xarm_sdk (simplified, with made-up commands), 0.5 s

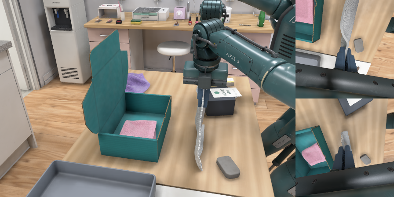R 374 84 1026, 1 0 -100, -100 0 -1, 3. L 375 279 1019, 0 -13 -99, -100 0 0, 3. Base. Camera 371 948 1411, 21 -84 -50, -97 -22 -3
right.set_servo_cartesian([374.4, 84.4, 1025.5, -179.5, 0.1, -89.9])
right.set_gripper_position(23)
left.set_servo_cartesian([374.8, 279.3, 1019.3, -179.8, -7.6, -89.9])
left.set_gripper_position(24)
base.move(0.0, 0.0, 0.0)

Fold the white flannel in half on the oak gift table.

right.set_servo_cartesian([406.4, 83.6, 995.0, -179.4, 0.2, -89.8])
right.set_gripper_position(26)
left.set_servo_cartesian([407.4, 280.6, 987.9, -179.7, -7.6, -89.9])
left.set_gripper_position(19)
